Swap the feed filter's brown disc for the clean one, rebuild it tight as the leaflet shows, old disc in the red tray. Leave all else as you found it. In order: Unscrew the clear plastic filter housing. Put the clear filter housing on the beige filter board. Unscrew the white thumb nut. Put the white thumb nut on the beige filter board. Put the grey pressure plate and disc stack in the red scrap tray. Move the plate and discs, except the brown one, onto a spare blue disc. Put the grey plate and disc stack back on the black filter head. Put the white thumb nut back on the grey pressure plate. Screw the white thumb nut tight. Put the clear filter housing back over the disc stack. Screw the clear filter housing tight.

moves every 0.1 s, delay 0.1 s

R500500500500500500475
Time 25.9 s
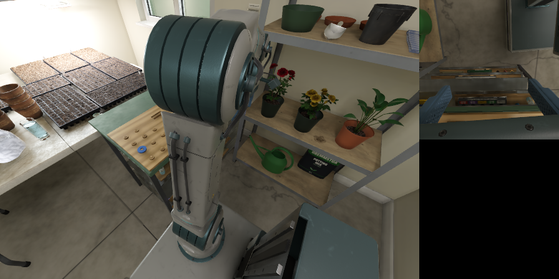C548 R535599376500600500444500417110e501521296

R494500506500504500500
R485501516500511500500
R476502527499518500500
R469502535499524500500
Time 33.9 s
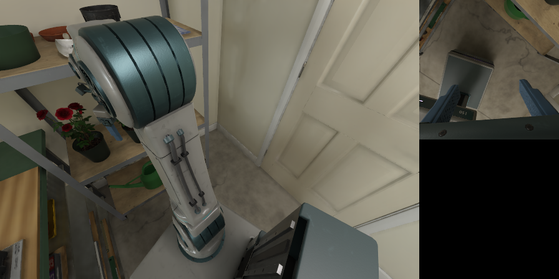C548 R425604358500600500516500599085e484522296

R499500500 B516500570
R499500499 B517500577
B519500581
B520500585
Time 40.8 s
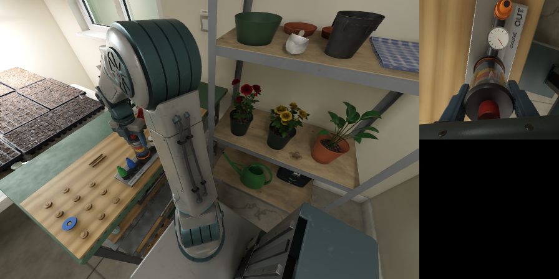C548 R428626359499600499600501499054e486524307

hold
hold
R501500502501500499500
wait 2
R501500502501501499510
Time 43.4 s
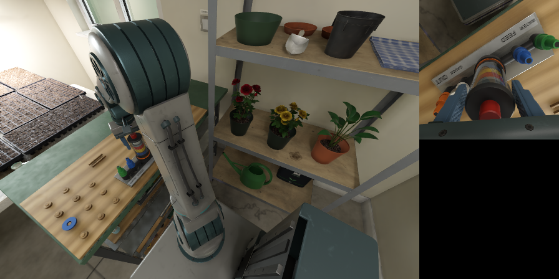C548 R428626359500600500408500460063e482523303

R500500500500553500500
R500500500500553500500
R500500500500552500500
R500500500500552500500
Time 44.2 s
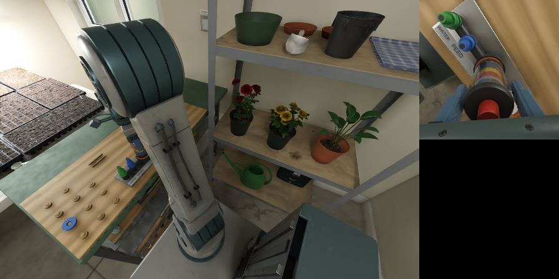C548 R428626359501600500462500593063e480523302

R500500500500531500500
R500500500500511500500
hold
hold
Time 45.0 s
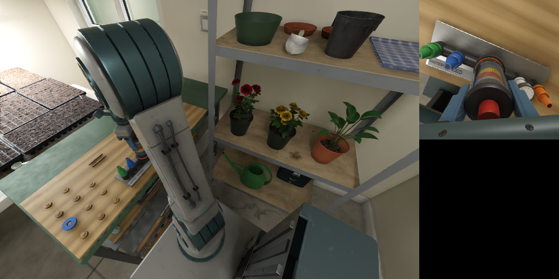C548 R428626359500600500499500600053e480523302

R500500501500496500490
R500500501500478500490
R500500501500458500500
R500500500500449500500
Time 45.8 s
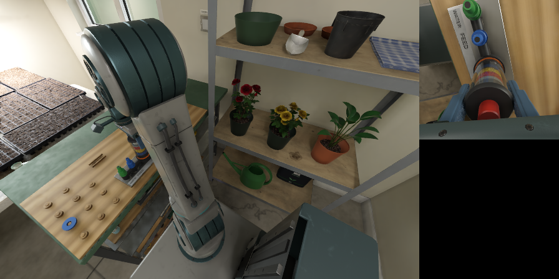C548 R428626359500600500410500543053e482523303

R501500500500447500500
R501500500499447500500
R501500500499447499500
R501500499499447499500
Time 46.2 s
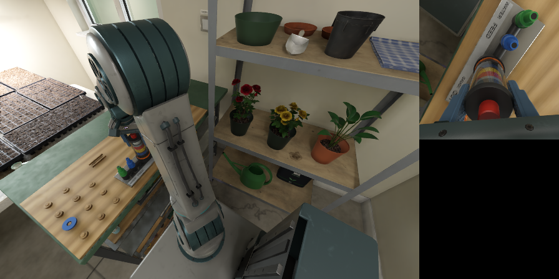C548 R428626359500600500406500465053e482523304

R501500499499447499500
R501500499499447499500
R501500499499447499500
R501500500499447499500
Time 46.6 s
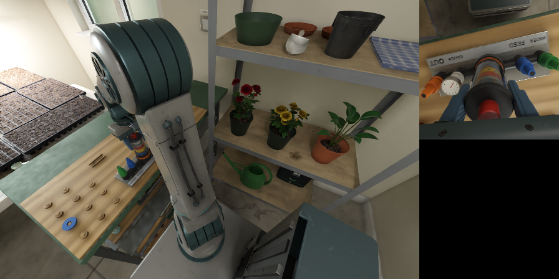C548 R428626359499600500459500409053e483523304

R502500500500447499500
R502500500500447499500
R502500500500447498500
R502500500500447498500e504501506
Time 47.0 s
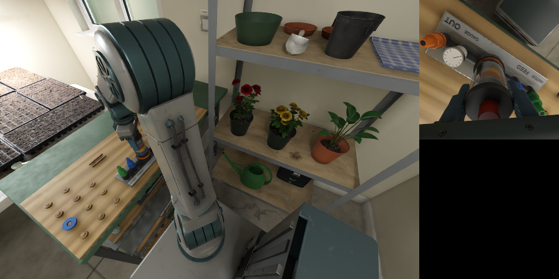C548 R428626359499600500537501407053e484523305

R502500500500447498500
R502500500500447498500
R501500500500447498500
R501500500500447498500
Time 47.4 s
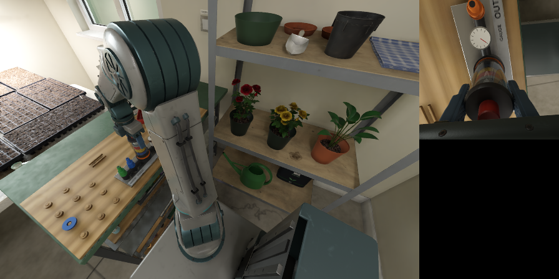C548 R428625359499600500592501462053e486523306

R501500501500450498500
R501500501501469499500
R501501501501489499500
hold
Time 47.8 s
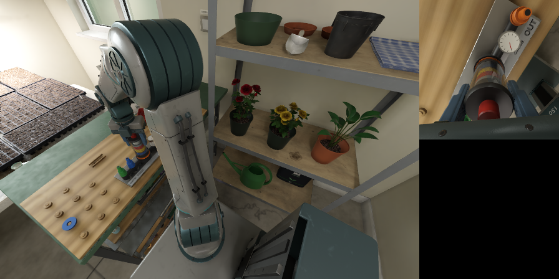C548 R428625359499600499600501509053e486523307

hold
R501501501501501499510
R501501501501501499509
R500500500
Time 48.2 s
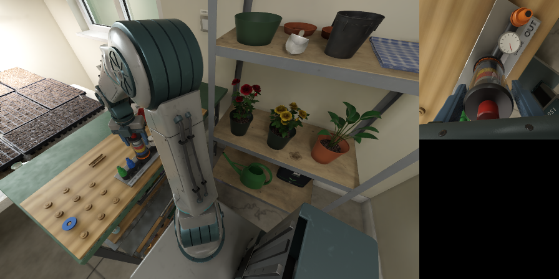C548 R428626359499600500600501508063e486523307

R499499499500500499500
R500500500500503499500
R500500500500522500500
R500500500501542500500
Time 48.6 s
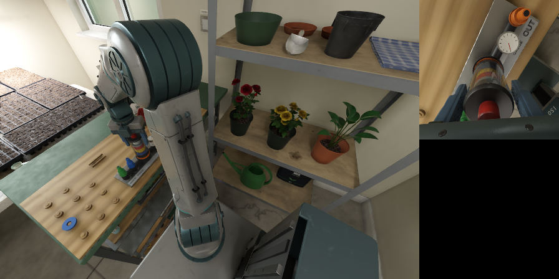C548 R428626359500600500600500495062e486523307

R500500500501551500500
R500500500500553500500
R500500500500553500500
R500499500501553500500
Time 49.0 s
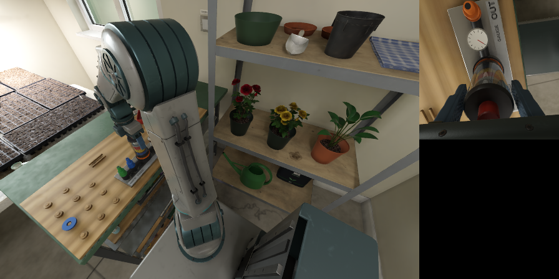C548 R428626359500600500567500426062e484523306

R500500500501553500500
R500500500500553500500
R500500501500553500500
R500500501501553500500
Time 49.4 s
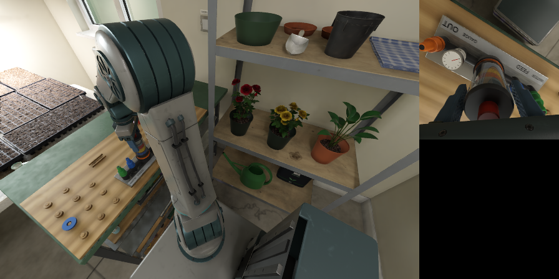C548 R428626359500600500494500400062e483523305

R500500500501553500500
R500500500500553501500
R500500500500553501500
R501499500500553500500
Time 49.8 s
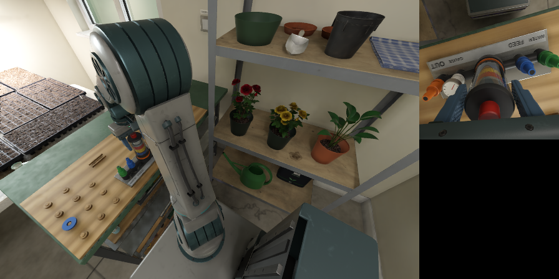C548 R428626359500600500424500435062e482523304

R500499500500553500500
R500500500501553500500
R500500500501553500500
R500500500500553500500
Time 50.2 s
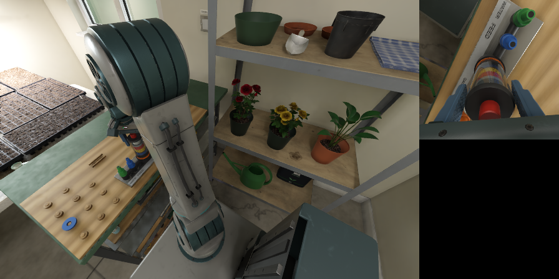C548 R428626359500600501400500509062e482523303

R500500500500553500500
R500500500500553500500
R500500500500552500500
R500500500500552500500
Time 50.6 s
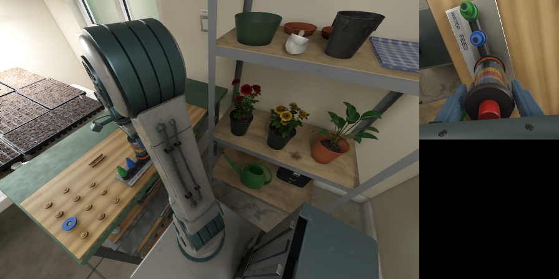C548 R428626359500600500437500578062e481523302

R500500500501553500500
R500500500501550500500
R500500500500531500500
R500500501500511500500
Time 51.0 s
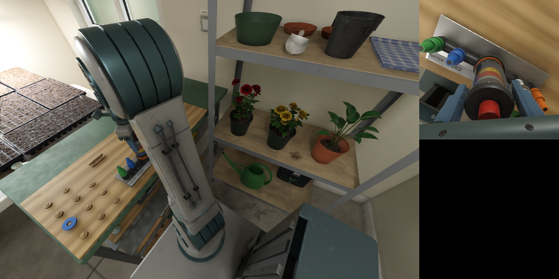C548 R429626359500600500498500600062e480523302

R500500500
hold
R500500500500499500460
R500500500500499500460
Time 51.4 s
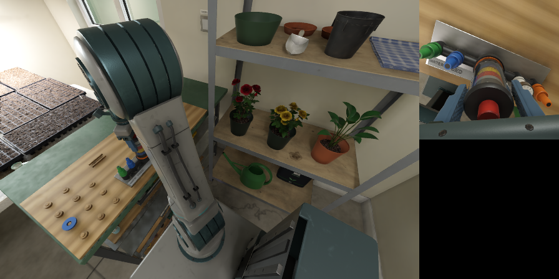C548 R429626359500600500499500600054e480523302

R500500500500500500460
R500500501500500500490
R500500501500496500490
R500500500500478500490
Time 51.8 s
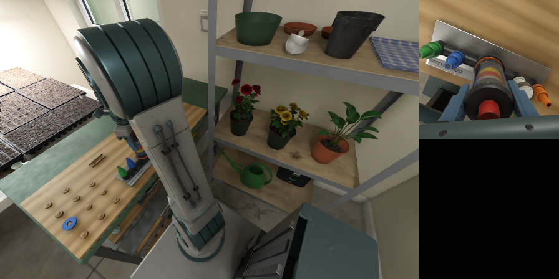C548 R429626359500600500497500600054e480523302

R500500500500458500500
R500499500500449500500
R500499500499447500500
R500499500499447500500e504500504
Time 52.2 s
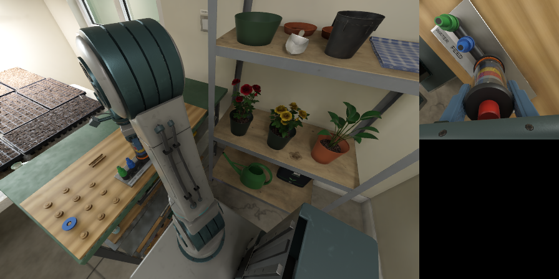C548 R428626359500600500433500574054e481523302

R500499500499447500500
R500499499499447500500
R501499499499447500500
R501499499499447499500
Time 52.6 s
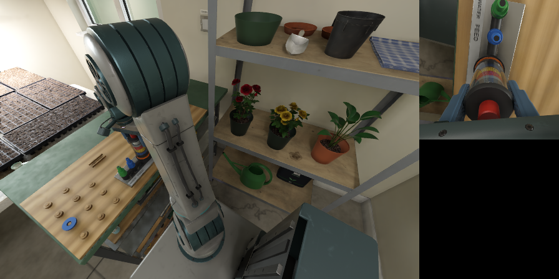C548 R428625359499600501400499504054e482523303

R501499499499447499500
R501499499499447499500
R501499499499447499500
R502499499499447499500
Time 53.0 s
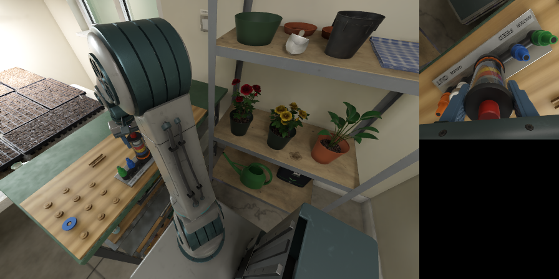C548 R428625359499600501427500431054e483523303

R502499499499447498500
R502499499500447498500
R502499499500447498500
R502499499500447498500
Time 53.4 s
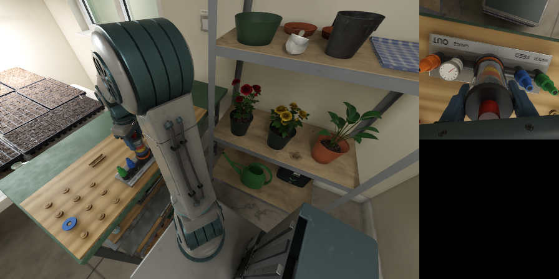C548 R428625359498600500499500400054e484523304

R502499500500447498500e503500505
R502500500500447498500
R502500500500447498500
R502500500501447498500
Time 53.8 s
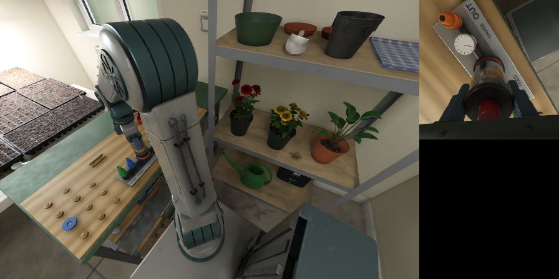C548 R428625359499600499571501429054e485523305

R502500500501447498500
R501500500501447499500
R501500500501451499500
R501500500501469499500
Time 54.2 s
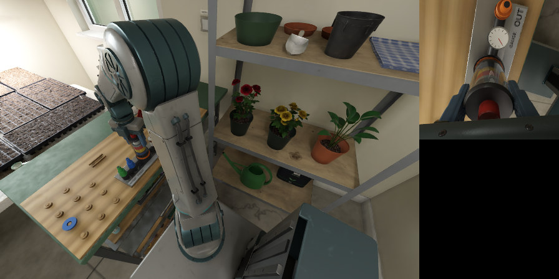C548 R428625359499600499600501499054e486523306

hold
hold
R501500500501500499500
R501500500501500499510
R501500500501500499509
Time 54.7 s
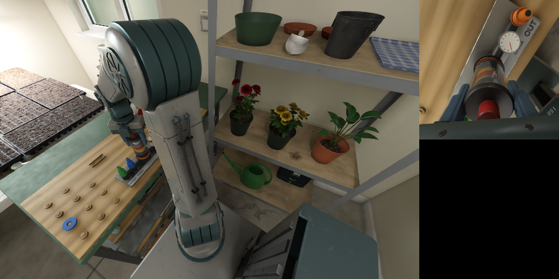C548 R428625359499600499600501509054e486523306

hold
hold
R500500501500504500500
R500500501500522500500
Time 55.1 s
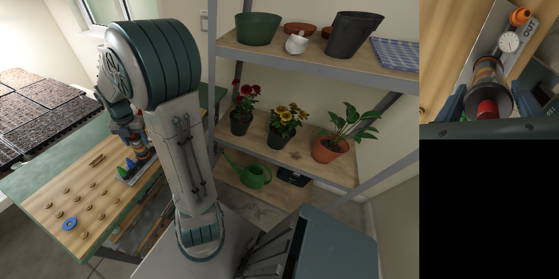C548 R428625359500600500600500508063e485523306

R500500500500542500500
R500499500501551500500
R500499500501553500500
R500500500500553500500
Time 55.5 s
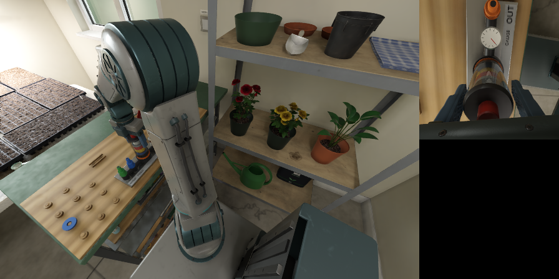C548 R429625359500600500586500449063e485523305

R500500500500553500500
R500500500500553500500
R500500500501553500500
R500500500501553500500
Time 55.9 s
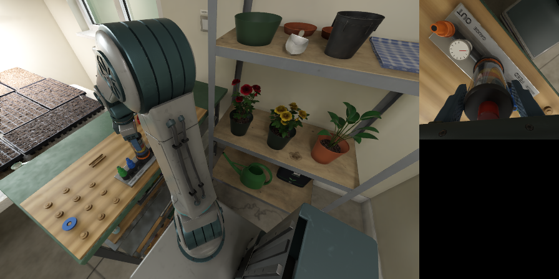C548 R429625359500600500523500403063e483523304

R500500500500553500500
R500500500500553500500
R500500500500553500500
R500499500500553500500
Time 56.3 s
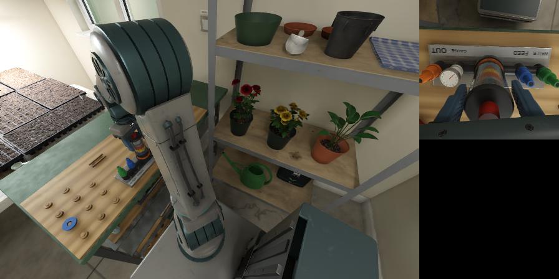C548 R429625359500600500446500416063e483523303

R500499501501553500500
R500500501501553500500
R500500500500552500500
R500500500500552501500
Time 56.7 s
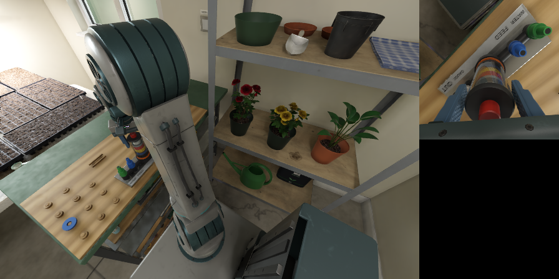C548 R429625359500600500402500479063e482523303

R500500500501553500500
R500500500500553500500
R500500500500553500500
R500500500500553500500
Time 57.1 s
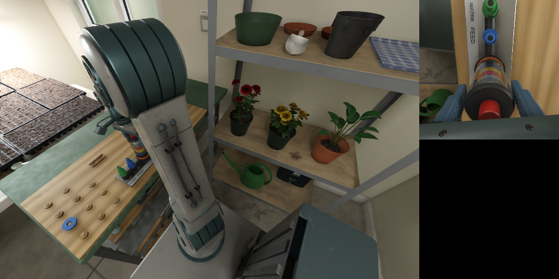C548 R429625359500600500417500555063e481523302

R500500500501553500500
R500500500501553500500
R501500500500549500500e502500501
R500500500500531500500
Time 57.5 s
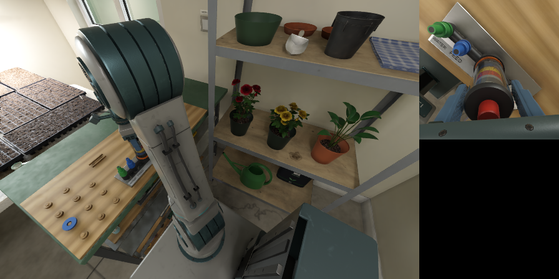C548 R428625359500600500481500598063e481523302

hold
hold
hold
R501500500500500500460
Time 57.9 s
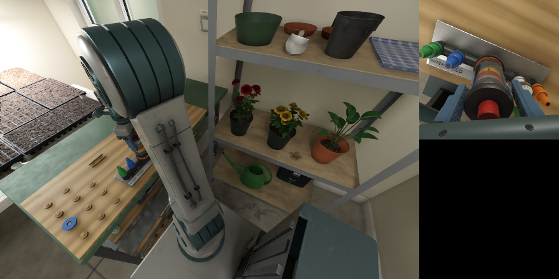C548 R428625359500600500499500600063e481523302

R500500500500500500460
R500500501500500500490
R500500501500500500490
R500500501500496500490
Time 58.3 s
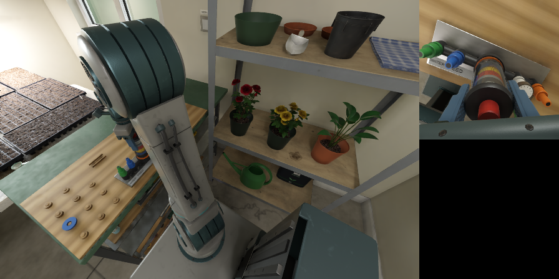C548 R429625359500600500499500600054e481523302

R500500500500478500500
R500500500500458500500
R500500500500449500500
R500500500500447500500
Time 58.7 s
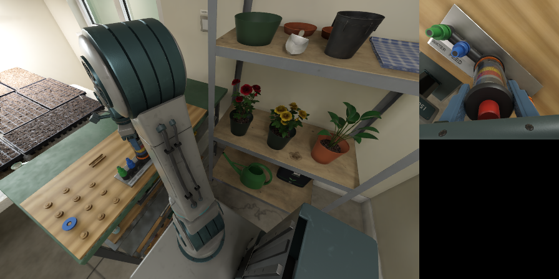C548 R429625359500600500450500586054e481523302

R500500500499447500500
R500500500499447500500
R501500499499447500500
R501500499499447500500
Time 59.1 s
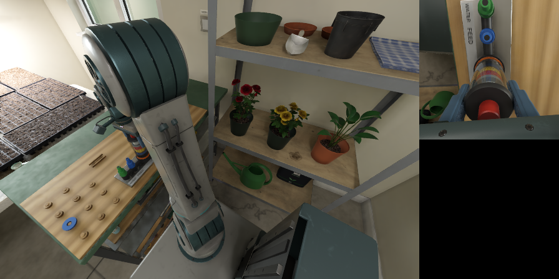C548 R428625359500600501403500524054e482523302

R501500499499447499500
R501500499499447499500
R501500499499447499500
R501500499499447499500
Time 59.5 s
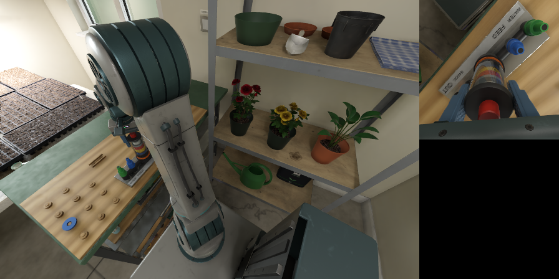C548 R428625359499600501415500447054e483523303

R502500499499447499500
R502500499499447499500
R502500499499447498500
R502500499500447498500
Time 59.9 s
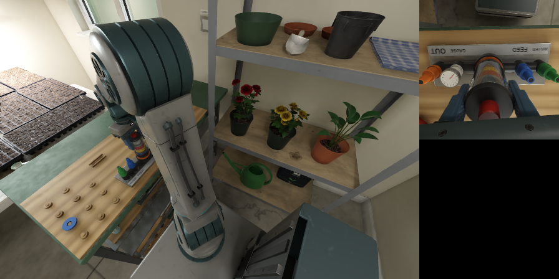C548 R428625359499600500479500402054e483523303

R502500499500447498500e504501505
R502500499500447498500
R502500500500447498500
R502500500500447498500
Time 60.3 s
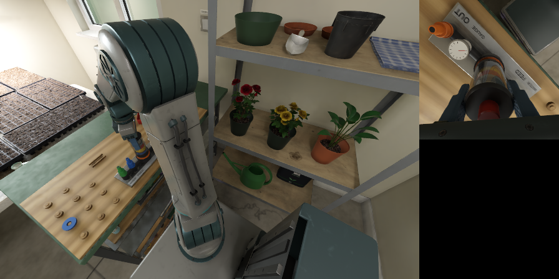C548 R428625359498600500555501417054e485523305

R502500500500447498500
R502500500501447498500
R502500500501447498500
R501499500501451499500
